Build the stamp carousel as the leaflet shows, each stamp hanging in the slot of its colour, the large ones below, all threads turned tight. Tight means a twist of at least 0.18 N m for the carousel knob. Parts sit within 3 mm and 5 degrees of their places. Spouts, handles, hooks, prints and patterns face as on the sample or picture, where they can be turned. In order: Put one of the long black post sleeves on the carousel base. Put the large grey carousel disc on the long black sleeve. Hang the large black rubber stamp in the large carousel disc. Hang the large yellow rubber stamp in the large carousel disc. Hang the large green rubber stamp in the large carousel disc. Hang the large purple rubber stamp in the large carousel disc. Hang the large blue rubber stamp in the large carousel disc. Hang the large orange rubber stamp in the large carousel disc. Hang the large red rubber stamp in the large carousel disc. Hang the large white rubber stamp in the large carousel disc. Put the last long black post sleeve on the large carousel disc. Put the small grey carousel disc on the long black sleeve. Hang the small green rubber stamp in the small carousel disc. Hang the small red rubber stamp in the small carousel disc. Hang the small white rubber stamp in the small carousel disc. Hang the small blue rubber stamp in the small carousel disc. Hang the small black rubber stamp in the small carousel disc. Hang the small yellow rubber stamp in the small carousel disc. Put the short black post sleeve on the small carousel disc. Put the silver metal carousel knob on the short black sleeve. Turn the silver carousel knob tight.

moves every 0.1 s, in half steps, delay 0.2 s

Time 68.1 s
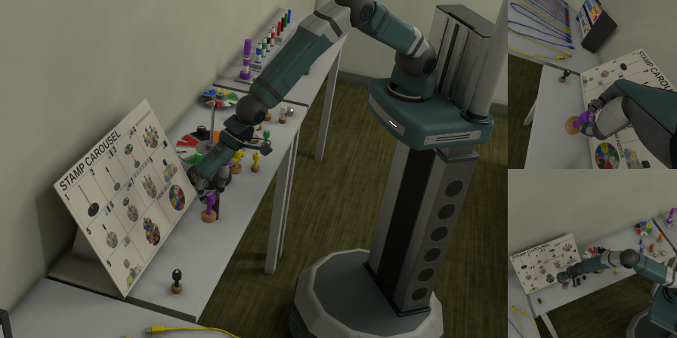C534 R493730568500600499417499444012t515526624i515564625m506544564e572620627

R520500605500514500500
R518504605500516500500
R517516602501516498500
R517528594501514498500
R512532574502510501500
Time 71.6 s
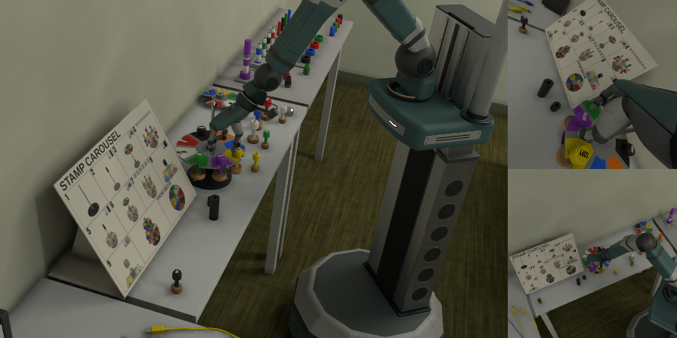C534 R500730621499600500404500471029t515516624i515577626m506543570e576606648

R549502599500518500500m500500503
R539502606501522498500
R527502611501524498500
R519502616500526500500
R517502617500528500500
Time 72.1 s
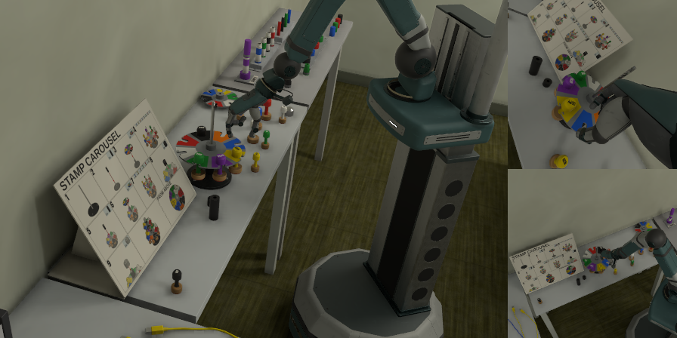C534 R511730646500600500401500488029t515516624i515577626m506543574e582600658

R518502619501528498500
R518504619502528499500
R519506618502528501500
R521510618502528501500
R525510619501528498500
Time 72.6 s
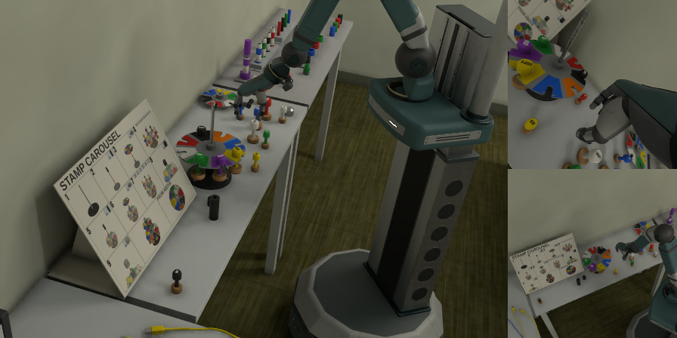C534 R516731674500600500401500513029t515516624i515577626m506543574e584599670

R525512619501530498500
R525514617502528501500
R524518615502528501500
R522522606502526501500
R517528580500518500500
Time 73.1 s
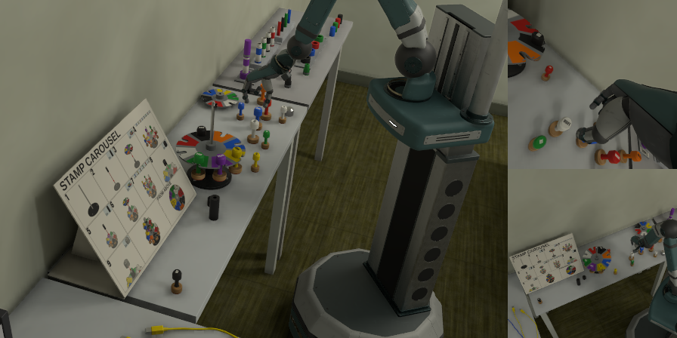C534 R522734703500600500407500538029t515516624i515577626m506543574e584601682

R511528551502510501500
R506520524
R504508509500502500500
hold
hold
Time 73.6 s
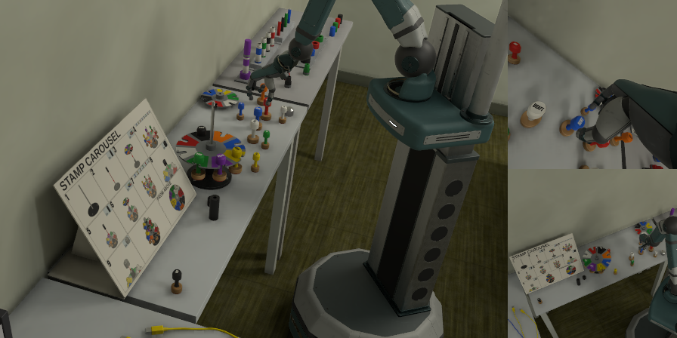C534 R524739714500600500411500546029t515516624i515577626m506543574e581605689

hold
hold
R500514500t500505500i500494500
R500530500
R500538500t500505500i500494500
R500536500t500504500i500494500
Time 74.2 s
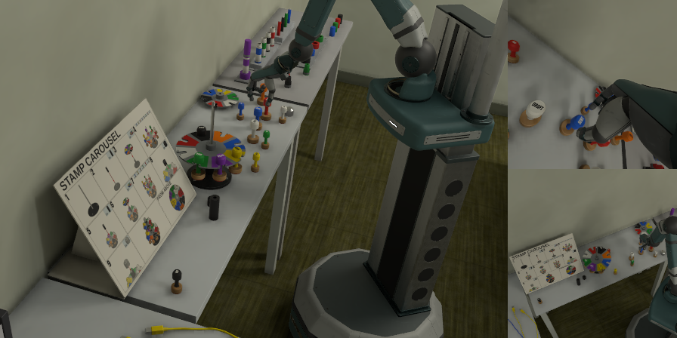C534 R524742714500600500412500547024t515519624i515573626m506543574e579607690

R500532500t500504500i500494500
R500528500t500504500i500494500
R500516500t500504500i500493500
R500506500t500505500i500493500
Rt500502500i500497499
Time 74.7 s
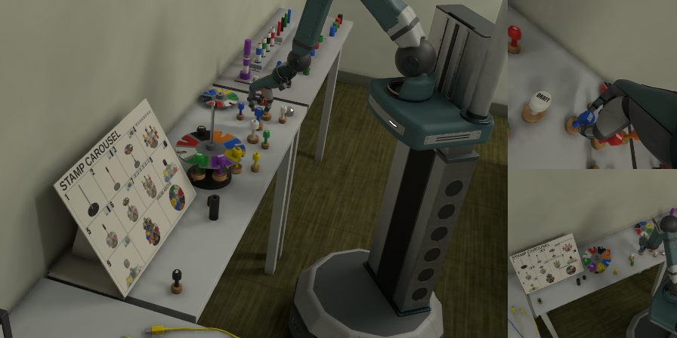C534 R524750715500600500412500547015t515524625i515565626m506543574e574613693

Rt500506499i501494498m500500499
R500496500t501510497i502490496m500500497
R501478496500498500500t501511497i502489497
R501454490t501512497i502488497m500500497
R499430473500494500500m500500497
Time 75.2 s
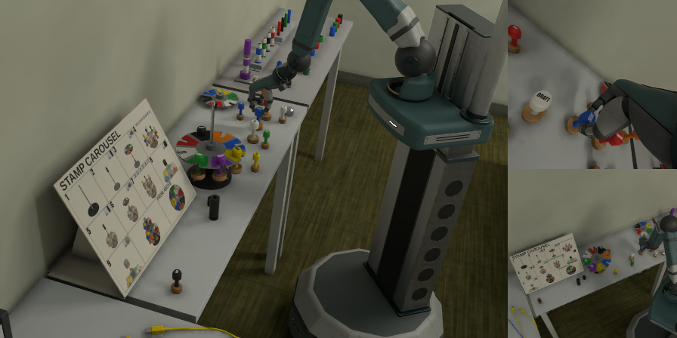C534 R524748714500600500411500546013t515525624i516563625m506543572e575611692

R498414456500490500500m500500497
R496418434500484500500
R494434417500480500500m500500497
R490458402501476498500
R485480392499472498500m500500497
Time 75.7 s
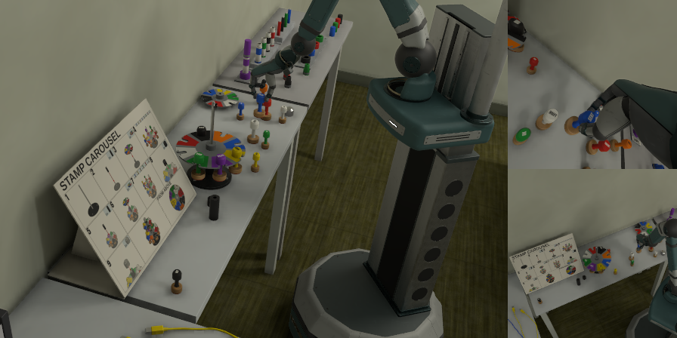C534 R524729701499600500407499536013t515525624i516563626m506544568e588598680

R482498387498472499500
R482506387498472499500m500501497
R483512385500470500500
R483514383499470502500
R485516384498472501500
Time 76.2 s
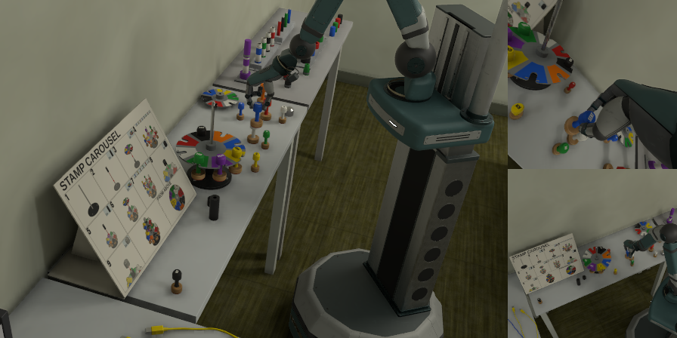C534 R520728674500600501401500512013t515525624i516563626m507544563e588596669

R485518390498474499500
R488516409498478499500
R492512433498486499500
R496506463498492501500
R498502485
